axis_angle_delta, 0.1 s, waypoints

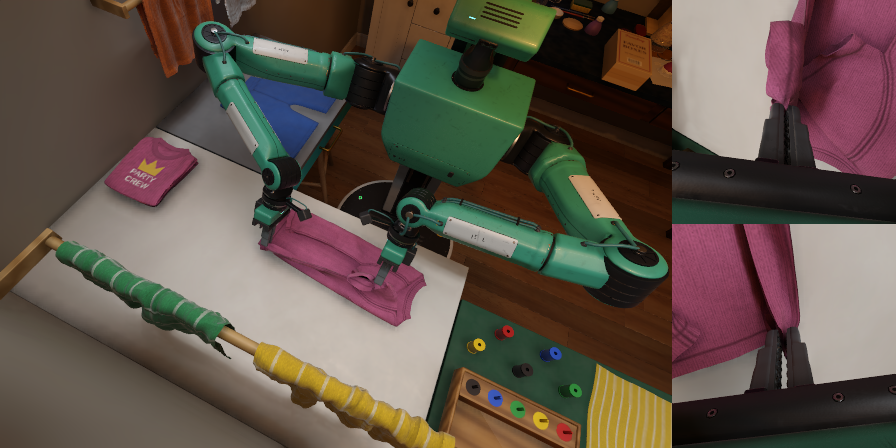R 540 -312 823, 44 -2 -90, 90 -4 44, 6. L 530 1 886, 49 -2 -87, -87 4 -49, 2. Base. Camera 871 -35 1664, -48 -14 -87, -42 90 9

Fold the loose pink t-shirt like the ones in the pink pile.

right position: -0.1 0.0 -0.1; rotation: -0.29 -0.96 0.00 1.5; gripper: 0.7
left position: -0.8 0.1 -0.5; rotation: -0.20 0.98 0.01 0.4; gripper: 0.0
base: 0.0 0.0 0.0
